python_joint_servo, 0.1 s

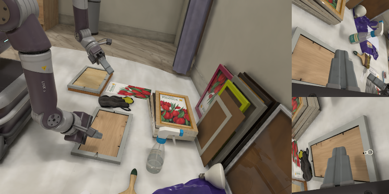R joints 6 49 55 69 -53 -45 -111, 517 -111 137, 57 51 -65, -10 -74 -67, 0. L joints 26 41 39 92 -66 -55 -122, 513 230 244, 70 -49 -52, -4 -76 65, 0. Torso joints 87. Camera 581 -726 655, 11 87 -48, 98 -3 18
right.servo_j([0.106, 0.863, 0.952, 1.200, -0.930, -0.781, -1.938])
right.gripper.move(0.000)
left.servo_j([0.462, 0.723, 0.684, 1.610, -1.148, -0.958, -2.130])
left.gripper.move(0.000)
torso.move(0.087)

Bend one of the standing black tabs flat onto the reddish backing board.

right.servo_j([0.080, 0.956, 0.894, 1.171, -0.948, -0.732, -1.776])
left.servo_j([0.435, 0.938, 0.583, 1.455, -1.243, -0.841, -1.855])
